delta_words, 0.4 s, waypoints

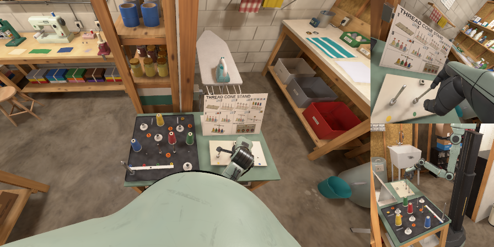R 289 764 359, 6 99 9, 54 -11 84, 20, tips 20 29 149, 20 84 150, 8 52 89, -14 48 79. Base. Head 12 54. Camera 1748, 0 81 58, 100 0 0

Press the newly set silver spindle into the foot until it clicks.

R left 14 up 23 away 1 tipnear 1 tipleft 1 close 9t500507499i501494499m500500497r500500497 B500500500
